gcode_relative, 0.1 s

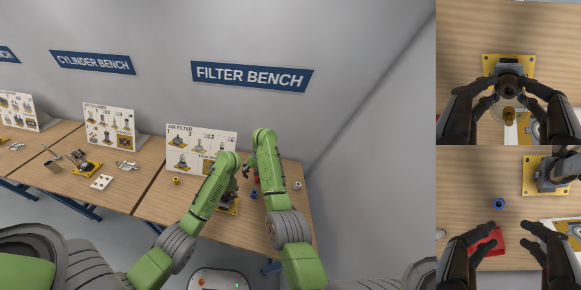R 544 -146 147, 0 0 -100, 17 98 0, 41, tips 18 -29 147, 18 29 147, -18 29 147, -18 -29 147. L 451 -8 107, 0 0 -100, 17 99 0, 31, tips 19 23 146, 18 -24 146, -18 -23 146, -18 24 146. Base. Camera 116 4 782, 70 5 -71, 7 -100 0

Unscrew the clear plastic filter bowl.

T1 G91 G1 X0.0 Y0.0 Z0.0 A0.0 B0.0 C0.0 S41.9
T2 G91 G1 X0.1 Y0.0 Z0.5 A0.0 B0.0 C11.1 S16.6
